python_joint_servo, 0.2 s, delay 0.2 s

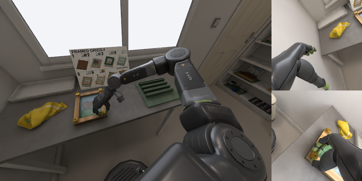R joints 104 41 -117 103 -64 36 140, 448 -88 48, 0 0 -100, 10 99 0, 21, tips 14 28 124, 24 63 125, 6 64 125, -10 42 56, -22 42 51. L joints 59 120 -19 124 114 -74 21, 298 407 348, 0 0 -100, -100 0 0, 96, tips 15 12 123, 21 -106 124, 4 -106 125, -13 -107 122, -28 -104 102. Torso joints 232. Base. Head -36 41. Camera 108 -49 542, 55 -45 -71, -59 -81 6
right.servo_j([1.823, 0.723, -2.048, 1.805, -1.110, 0.621, 2.436])
right.gripper.move(0.021)
right.move_thumb(0.014, 0.028, 0.124)
right.move_index(0.024, 0.063, 0.125)
right.move_middle(0.006, 0.064, 0.125)
right.move_ring(-0.010, 0.042, 0.056)
right.move_little(-0.022, 0.042, 0.051)
left.servo_j([1.026, 2.088, -0.337, 2.164, 1.985, -1.291, 0.373])
left.gripper.move(0.096)
left.move_thumb(0.015, 0.012, 0.123)
left.move_index(0.021, -0.106, 0.124)
left.move_middle(0.004, -0.106, 0.125)
left.move_ring(-0.013, -0.107, 0.122)
left.move_little(-0.028, -0.104, 0.102)
torso.move(0.232)
base.move(0.000, 0.000, 0.000)
head.move(-0.630, 0.707)

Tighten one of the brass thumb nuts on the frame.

right.servo_j([1.823, 0.723, -2.048, 1.805, -1.110, 0.621, 2.437])
right.gripper.move(0.031)
right.move_thumb(0.015, 0.024, 0.124)
right.move_index(0.024, 0.069, 0.125)
right.move_middle(0.006, 0.070, 0.125)
right.move_ring(-0.010, 0.041, 0.061)
right.move_little(-0.022, 0.040, 0.054)
